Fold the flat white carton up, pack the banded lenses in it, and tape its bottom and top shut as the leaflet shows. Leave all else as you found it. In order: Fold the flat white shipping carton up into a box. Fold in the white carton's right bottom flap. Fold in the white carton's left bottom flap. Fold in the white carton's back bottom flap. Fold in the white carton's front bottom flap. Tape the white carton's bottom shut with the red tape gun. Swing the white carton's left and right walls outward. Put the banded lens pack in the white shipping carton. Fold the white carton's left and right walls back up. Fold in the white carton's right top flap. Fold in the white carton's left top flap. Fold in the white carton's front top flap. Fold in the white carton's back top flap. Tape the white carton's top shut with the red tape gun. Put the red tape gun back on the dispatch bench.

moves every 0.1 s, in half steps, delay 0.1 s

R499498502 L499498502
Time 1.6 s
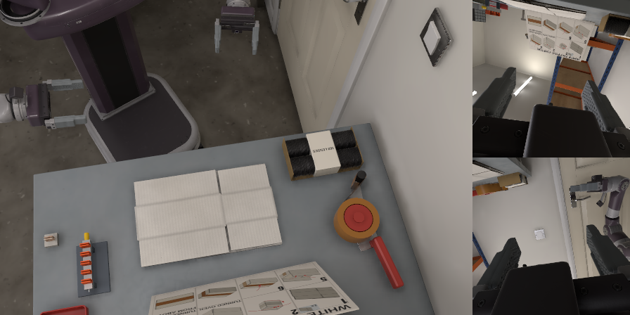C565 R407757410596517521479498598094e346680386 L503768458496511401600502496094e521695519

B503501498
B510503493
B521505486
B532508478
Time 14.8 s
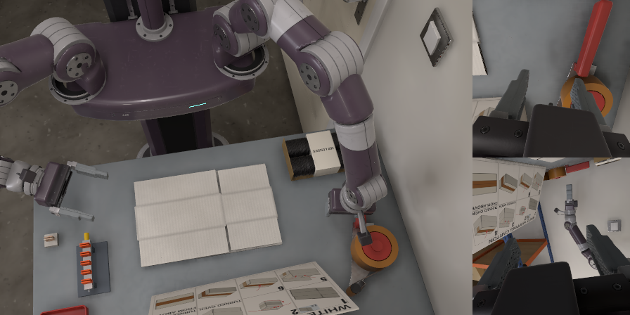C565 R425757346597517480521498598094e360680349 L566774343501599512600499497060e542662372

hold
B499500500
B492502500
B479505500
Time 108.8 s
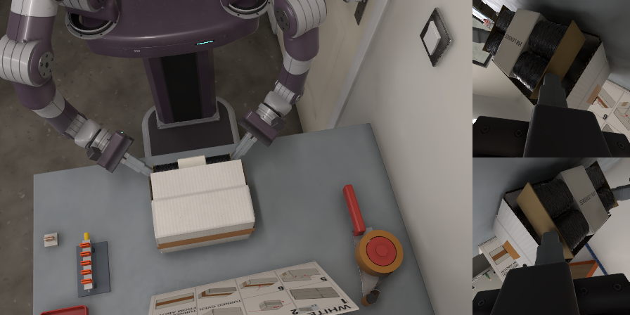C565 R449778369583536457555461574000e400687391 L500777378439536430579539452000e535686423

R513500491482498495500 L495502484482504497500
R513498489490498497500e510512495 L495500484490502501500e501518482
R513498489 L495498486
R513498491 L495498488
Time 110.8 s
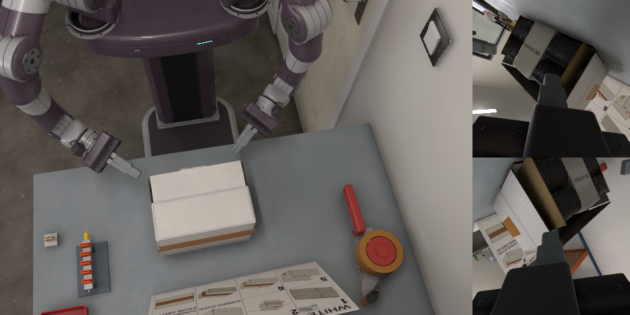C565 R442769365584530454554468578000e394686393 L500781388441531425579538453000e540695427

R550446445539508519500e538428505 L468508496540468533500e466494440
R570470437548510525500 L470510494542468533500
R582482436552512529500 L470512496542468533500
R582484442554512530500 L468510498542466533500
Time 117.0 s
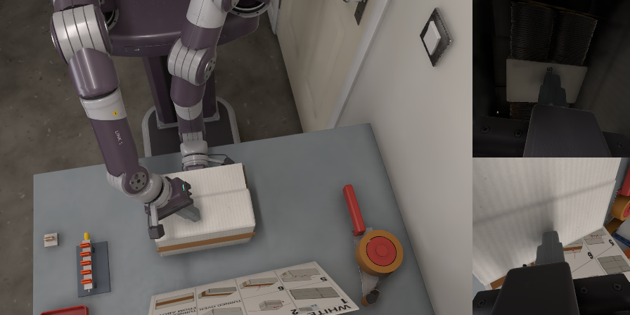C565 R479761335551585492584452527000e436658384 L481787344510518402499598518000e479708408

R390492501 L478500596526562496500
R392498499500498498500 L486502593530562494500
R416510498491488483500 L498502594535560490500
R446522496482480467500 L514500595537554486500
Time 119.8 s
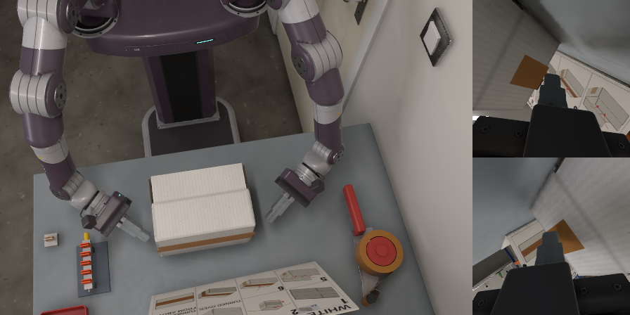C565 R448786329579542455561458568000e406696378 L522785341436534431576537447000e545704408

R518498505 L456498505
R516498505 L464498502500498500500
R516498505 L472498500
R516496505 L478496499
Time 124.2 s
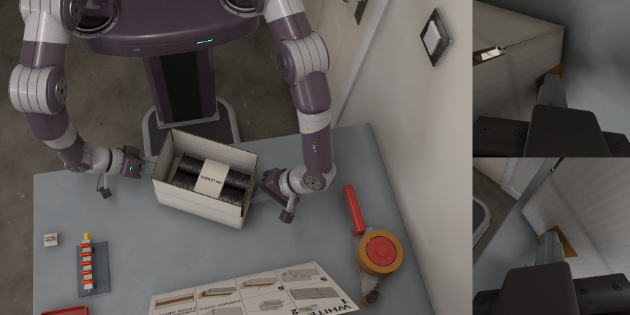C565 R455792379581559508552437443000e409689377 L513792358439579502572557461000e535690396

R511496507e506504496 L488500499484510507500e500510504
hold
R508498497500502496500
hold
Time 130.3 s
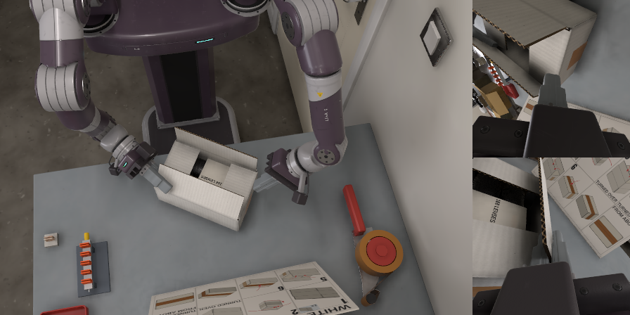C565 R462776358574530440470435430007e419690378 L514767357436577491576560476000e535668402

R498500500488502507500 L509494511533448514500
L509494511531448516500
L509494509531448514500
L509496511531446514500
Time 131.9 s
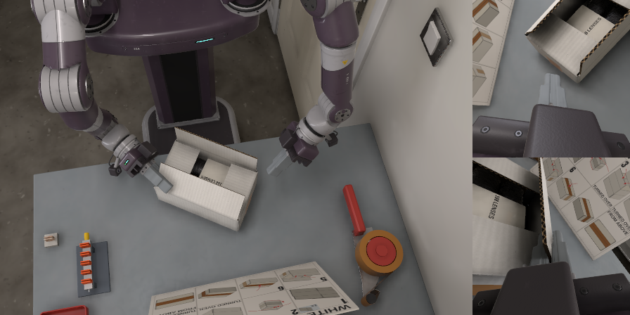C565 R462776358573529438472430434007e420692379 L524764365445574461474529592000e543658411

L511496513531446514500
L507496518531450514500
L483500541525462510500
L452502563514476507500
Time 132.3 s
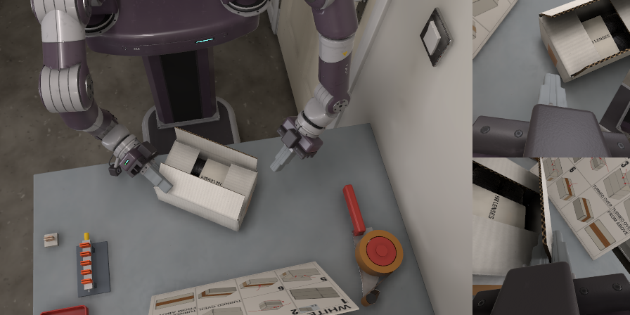C565 R462776358573529438472430434007e420692379 L526764368452578459440505580000e542655413

L427504571506488504500
L416504562
L418502537
L429500513
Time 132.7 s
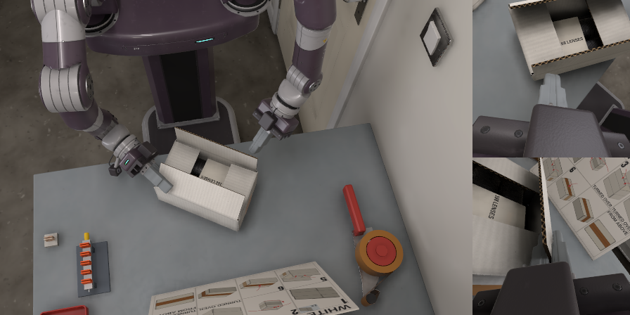C565 R462776358573529438472430434007e421692379 L511765381454579459433500574000e535651416

L453496489
L476494472
L487498459
L489502453
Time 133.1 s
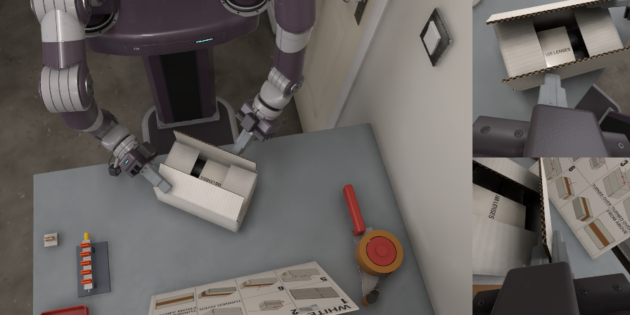C565 R462776358572529437472430434007e421692379 L503765378454579459433500575000e527651414

R502498506 L493508452
L497516452
L503520458
L510518467500498500500
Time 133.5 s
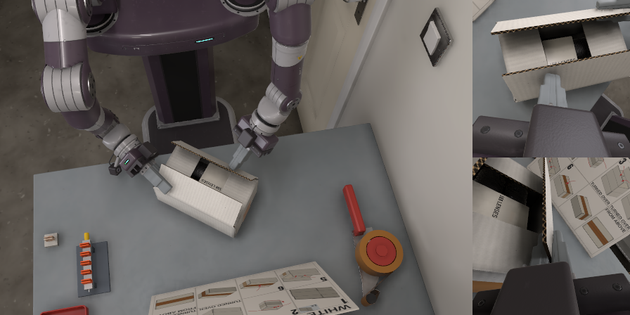C565 R462776358571529436471430435008e422692379 L501767369453579460434499575000e525654409

L509510479
L507504489
hold
L504500496
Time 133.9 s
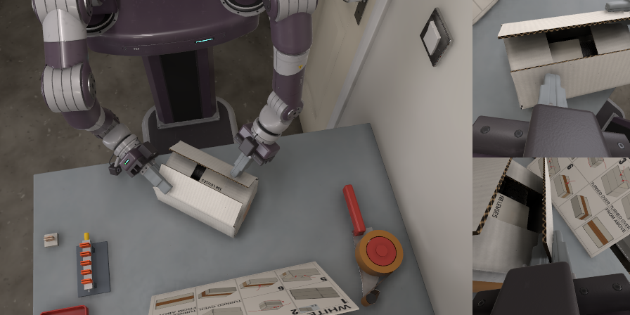C565 R462776358571529436471430435008e422692379 L502769366453579460434499575000e525657407

L502500494
L503502488498504498500
R503496508500496500508 L505506480498510498500
R507480514510496495500 L506516476500510500500
R509464521521498491500 L509526479500506500500
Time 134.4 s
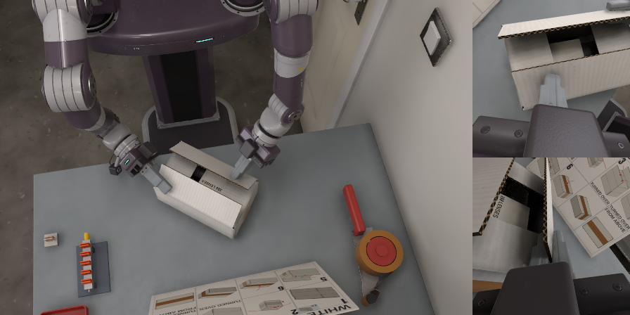C565 R462775357571529436470430435016e422692379 L502770364452579461437500577000e526658406

R515438519535500484500 L509534487
R521418515543500481495 L512534495
R524420498541488489496 L508526501
R525438480534472502495
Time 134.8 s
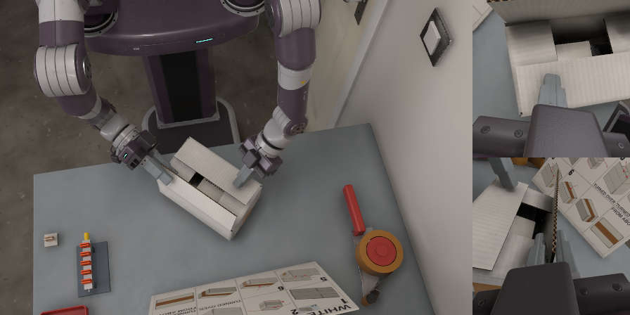C565 R465765361574536443464450422014e423676381 L503775361450578463439499579000e528663403

R518462463525456514500
R511486453520448523496
R507496447514444525500
R507498447514444525495
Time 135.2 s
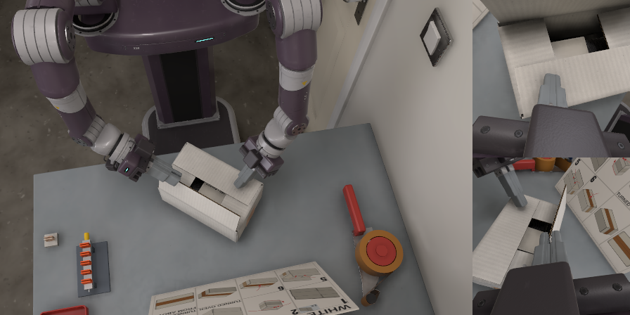C565 R469756354582550472489465407004e420660383 L504775361451578462439500579000e528664402

R511504453518446525500
R517514459522450525500
R530526472530454522500
R539536485533460520500
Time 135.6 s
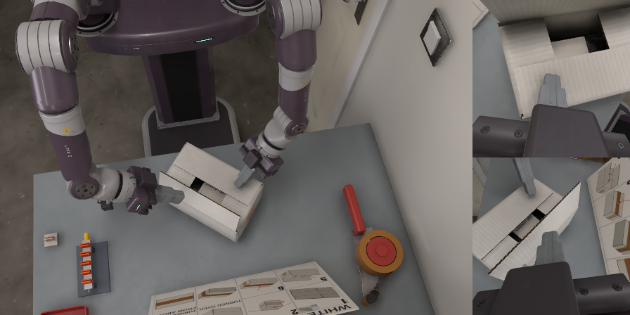C565 R471757344576564510530478407000e423664377 L504775361451578462439500579000e528664402

R546534501527474516500
R547524515515486509500
R544514531
R535512540
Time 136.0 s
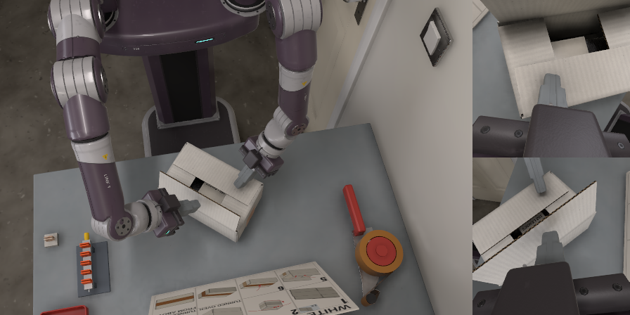C565 R480764343564567537551500414000e432680373 L504775361451579462439500579000e528663403

R529520544
R525530546
R521540541
R516542537502500500535
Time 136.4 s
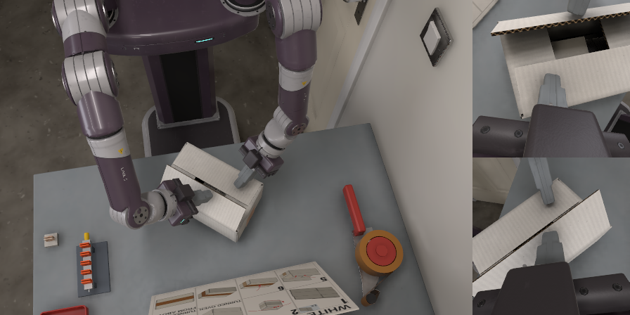C565 R487768350564567537551499414000e437679375 L504775361451579462439500579000e528663403

R511532537
R501518540504498500540
R489506541502500500536
R483504541
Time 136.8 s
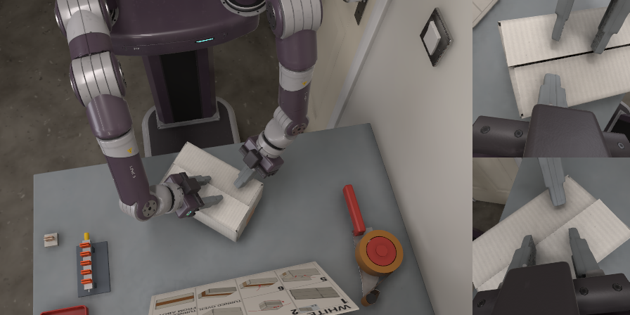C565 R489774357564567537551500414051e439680375 L504775361451578462439500579000e528664403

R486510527
R493518514
R497518508
hold
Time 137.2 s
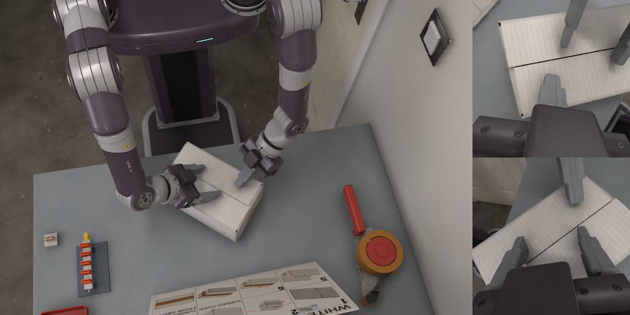C565 R487775362565567537550499414070e438678376 L504775361451578462439500579000e528664402

hold
L507486508
L515466515498504496514
L541466507487520483511
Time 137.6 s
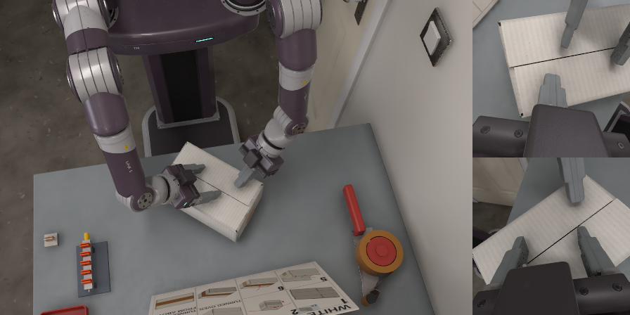C565 R486775362565566538551500414070e438679376 L504775362451579462439500579000e528663403

L564482498478536467511
L577498489473544460500
L581506487473546458516
L583510484475548456500
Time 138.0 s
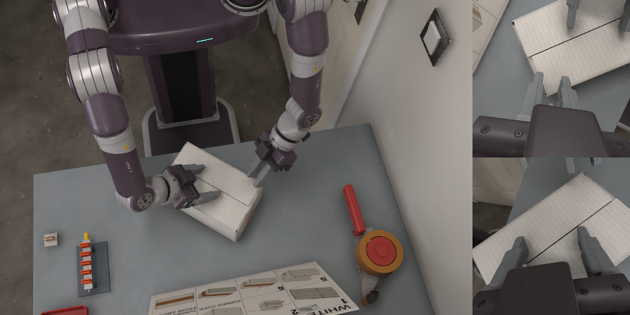C565 R486775362565566538551500414071e438679376 L515770362458582461459521589023e532658407

L581508485477548455511
L581508485479550453500
L583508484481550453512
L583508484483550453500
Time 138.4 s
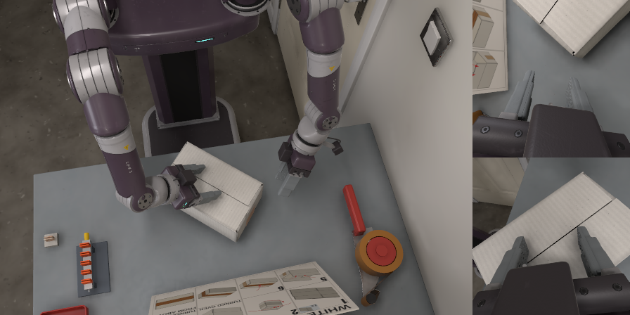C565 R486775362565566538551500414071e438678376 L532772358470586459501543590046e538660409

L583508484483550453512
L581508485487552453500
L583508484489552453500
L583508484491552453500
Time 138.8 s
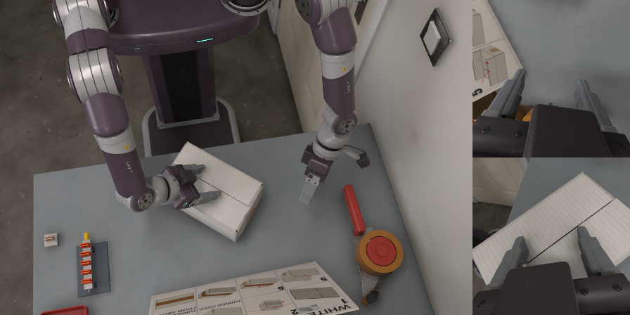C565 R486775362565566538551500414071e438678376 L550774355483589457548545575070e542663410

L583508484493552452500
L583508484495552452500
L581508485497550452500
L579514485499550454500
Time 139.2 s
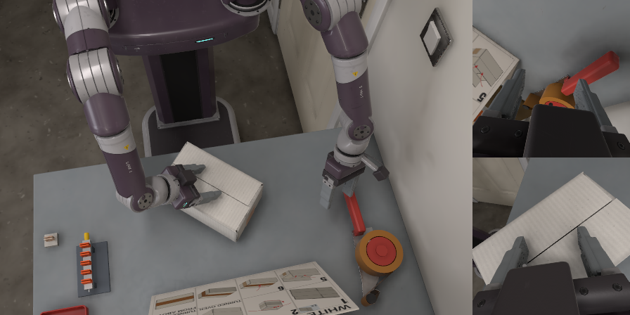C565 R486775362565566538551500414071e438678376 L566776351496590456584527547070e547668411

L573520483501544458500
L549532485502530472500
L521540487
L505526492500502496500
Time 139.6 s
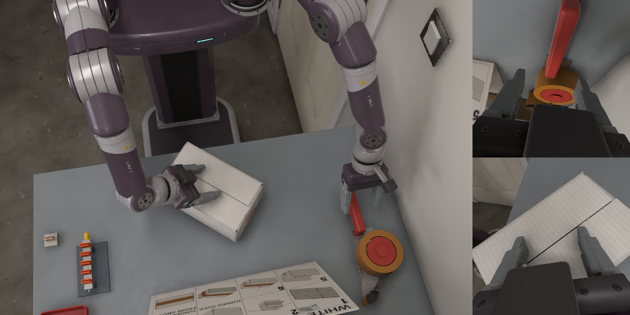C565 R487775362565566538551500414070e438678376 L580781348507590456598502519070e551676410

L500510498
L500498500498500498500
L498498502
hold
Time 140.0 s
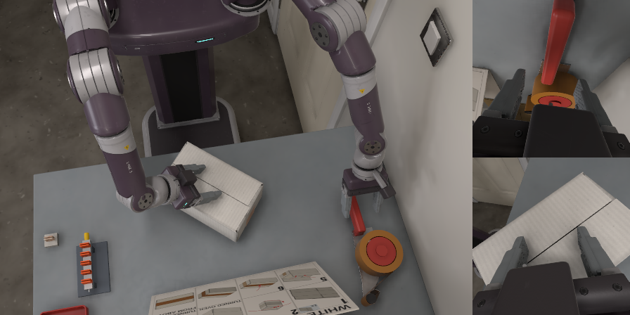C565 R487775362565566538551500414071e438678376 L581785347508589456598500518070e551680409

hold
L498500500
hold
L500506496
L503520488500498500500
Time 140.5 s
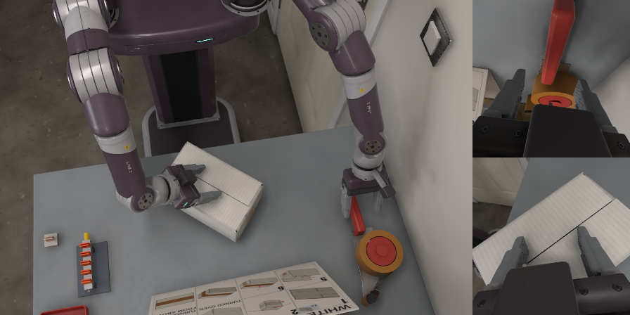C565 R487775362565566538551500414071e438678376 L581785347508589455598500518070e551680409

L505532482
L505540478500498500500
L505536480
L503530484
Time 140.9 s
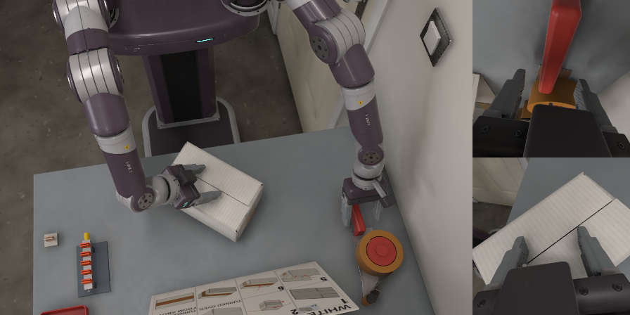C565 R487775362565566538551500414070e438678376 L583792343508589456598500519070e552686406

L501524486
L499522488
L501516490500500498460
L500508496500500498460
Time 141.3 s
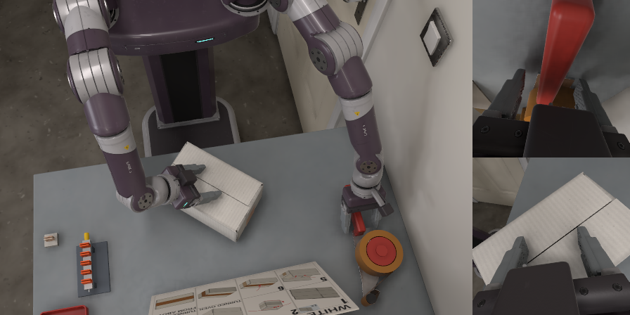C565 R487775362565566538551500414071e438678376 L583797340508589456598500519070e553693404

L498500500500498500460
L498498500498498500470
L500498500
hold
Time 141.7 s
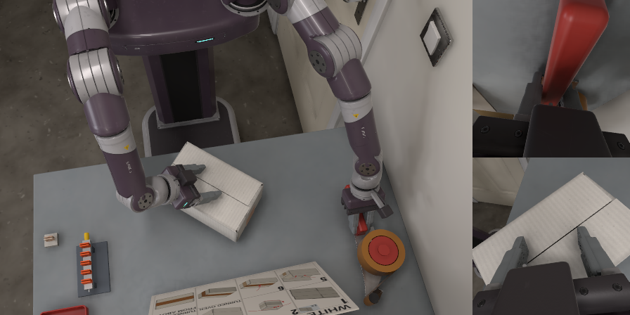C565 R487775362565566538551500414071e438678376 L583798339509589456598500520026e553695404

L498486502
L498464506
L491434511496496504500
L473412520495484514500
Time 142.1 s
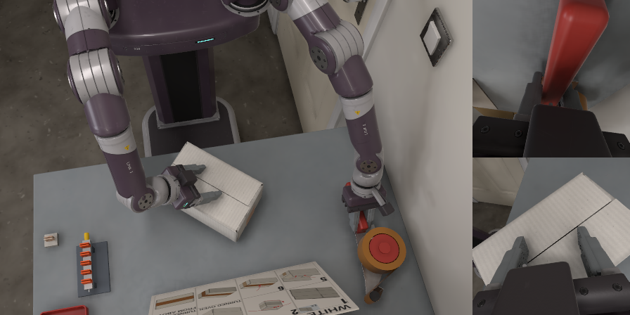C565 R487775362565566538551500414070e438678376 L583794340509589456598501520026e552692404

L454404525492474525500
L440406526488464533500
L434408528487460539500
L430408529489458541500
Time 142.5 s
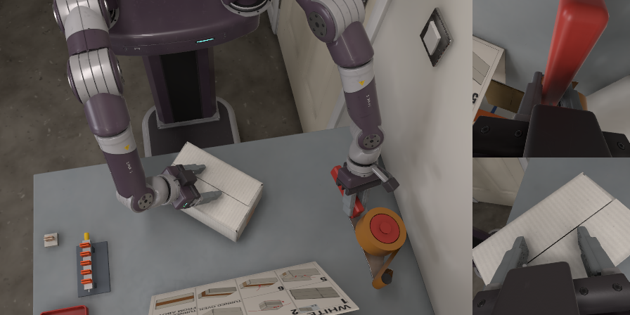C565 R487775362565566538551500414071e438678376 L573776346502588452589520540026e549673409

L430408529491460543500
L430408529491460545500
L430410529491460545500
L432408529493460545500
